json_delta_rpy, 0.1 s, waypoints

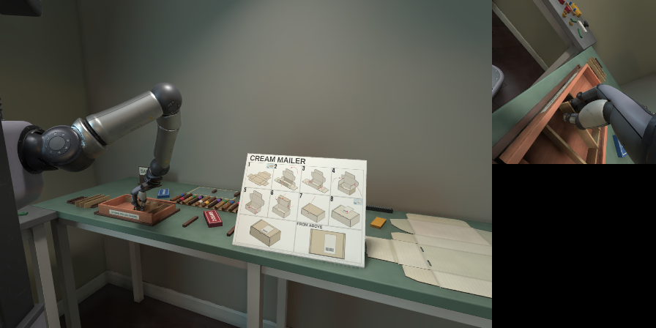R 364 -241 37, 0 0 -100, 49 87 0, 0, tips 12 33 104, 20 45 105, 5 45 105, -8 33 50. Base. Camera -627 -513 411, 97 -14 -20, -14 -99 1

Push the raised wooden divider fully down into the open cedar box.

{"arm": {"position": {"x": -0.6, "y": -0.1, "z": -5.0}, "grip": 0.01, "thumb": {"thumb_x": 1.6, "thumb_y": 9.6, "thumb_z": -3.2}, "index": {"index_x": -0.7, "index_y": -3.5, "index_z": -1.4}, "middle": {"middle_x": -0.2, "middle_y": -3.9, "middle_z": -2.0}, "ring": {"ring_x": 0.0, "ring_y": 0.0, "ring_z": -1.0}}, "base": {"forward": 0.2, "left": -0.2, "turn_left": 0.0}}
